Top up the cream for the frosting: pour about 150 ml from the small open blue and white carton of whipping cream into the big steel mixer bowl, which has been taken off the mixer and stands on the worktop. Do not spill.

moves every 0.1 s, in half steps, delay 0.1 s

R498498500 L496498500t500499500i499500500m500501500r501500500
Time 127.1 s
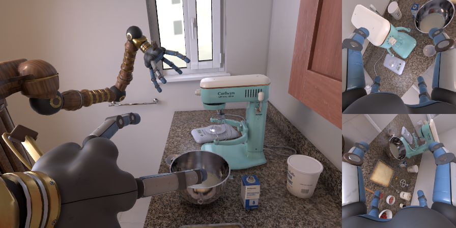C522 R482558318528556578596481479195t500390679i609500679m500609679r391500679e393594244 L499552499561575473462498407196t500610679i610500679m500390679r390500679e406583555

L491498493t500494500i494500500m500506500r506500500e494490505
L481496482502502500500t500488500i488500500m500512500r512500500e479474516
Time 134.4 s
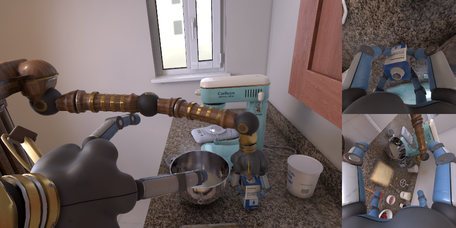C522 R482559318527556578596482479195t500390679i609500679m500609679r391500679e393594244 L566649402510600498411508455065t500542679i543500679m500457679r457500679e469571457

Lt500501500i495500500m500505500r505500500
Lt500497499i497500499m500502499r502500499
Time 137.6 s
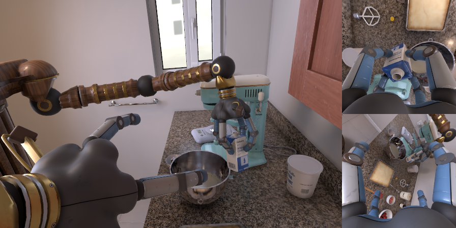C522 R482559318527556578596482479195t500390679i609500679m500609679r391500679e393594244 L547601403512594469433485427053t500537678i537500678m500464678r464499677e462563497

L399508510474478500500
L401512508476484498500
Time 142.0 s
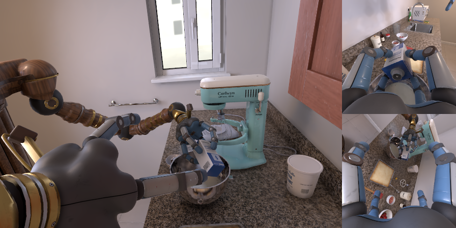C522 R482559318527556578596482479195t500390679i609500679m500609679r391500679e393594244 L523603401532522408437432462053t500536678i536499678m499464678r464499677e419633513

L498494500488500497500
L496496502490500497500
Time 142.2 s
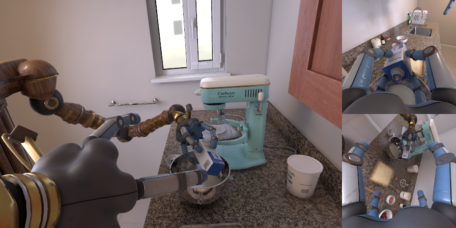C522 R482559318527556578596482479195t500390679i609500679m500609679r391500679e393594244 L523603401532518407436432464053t500536678i536499678m499464678r464499677e418634512

L496494502490500497500
L498494502490500497500
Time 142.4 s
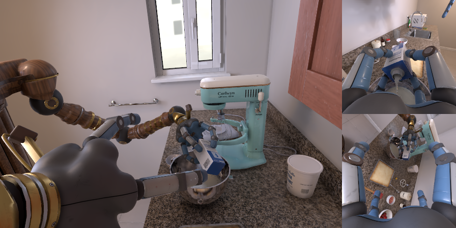C522 R482559318527556578596482479195t500390679i609500679m500609679r391500679e393594244 L523602401532515407436431467053t500536678i536499678m499464678r464499677e417636511

L498496502490500497500
L498496502492500497500
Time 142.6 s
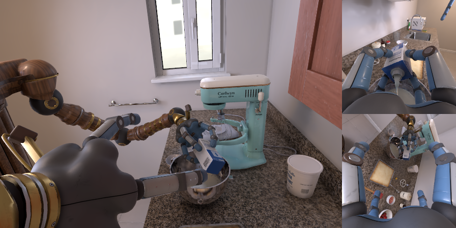C522 R482559318527556578596482479195t500390679i609500679m500609679r391500679e393594244 L523602401532511406435430469053t500536678i536499678m499464678r464499677e416638509

L498496502492500499500
L498494502492500499500
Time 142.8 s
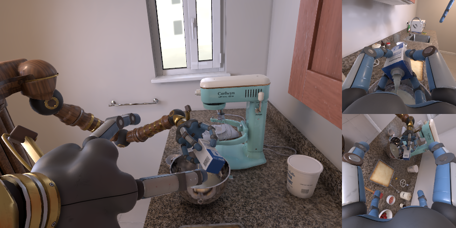C522 R482559318527556578596482479195t500390679i609500679m500609679r391500679e393594244 L523601401533508406434430472053t500536678i536499678m499464678r464499677e414640508

L496496502492500497500
L496496502494500498500
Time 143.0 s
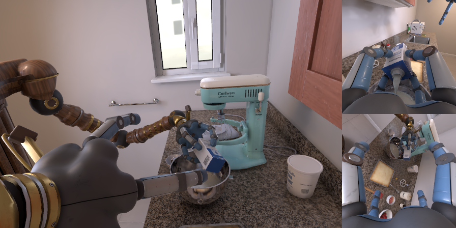C522 R482559318527556578596482479195t500390679i609500679m500609679r391500679e393594244 L523601401532506406435429473053t500536678i536499678m499464678r464499677e414640507

L498496502494500498500
L498496504494500498500
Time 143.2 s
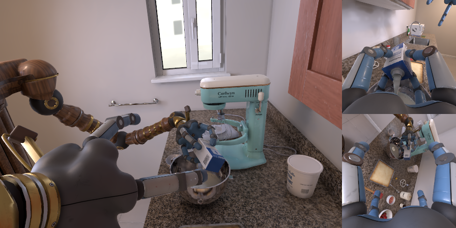C522 R482559318527556578596482479195t500390679i609500679m500609679r391500679e393594244 L523601401533503405434429475053t500536678i536499678m499464678r464499677e413642506

L496496502494500500500
L498496502492500499500
